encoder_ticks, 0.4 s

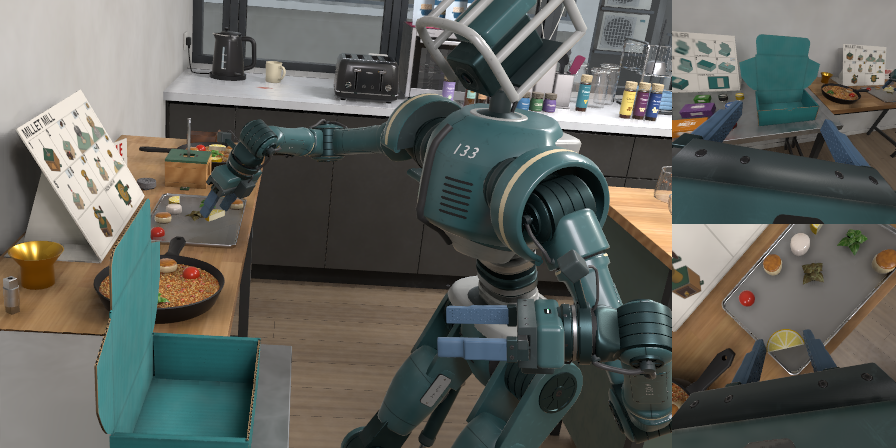R joints 45 66 -42 120 -134 105 91, 444 -401 79, 31 -42 -85, -81 -59 -1, 53. L joints -16 37 66 117 110 -80 132, 342 447 222, 83 -53 -17, -56 -82 -15, 110. Torso joints 406. Base. Camera 764 1106 621, -35 -87 -34, -94 34 8
2561,2803,1569,3412,518,3243,3083,53,1869,2468,2795,3384,3295,1132,3549,110,406,0,0,2048

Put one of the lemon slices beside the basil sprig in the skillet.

2762,2656,1411,3308,527,3246,3020,48,1869,2468,2795,3383,3296,1132,3549,110,405,0,0,2048
